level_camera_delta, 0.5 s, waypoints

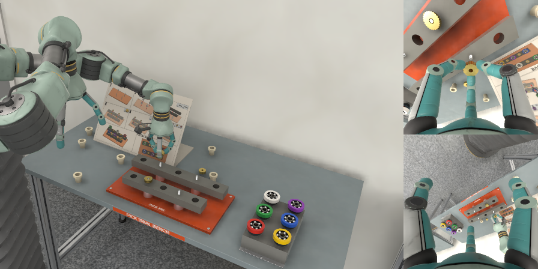R -307 525 874, 0 100 0, 2 0 100, 142, tips 0 -82 147, 71 41 147, -71 41 147. L -103 831 1230, 0 100 0, -85 0 53, 24, tips 0 20 146, 18 -10 145, -18 -9 146. Base. Camera 971, 3 52 86, 100 -6 0

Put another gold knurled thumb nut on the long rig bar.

R500500500 L499530500500484500485t500491496i489507495m510506496 B500500500
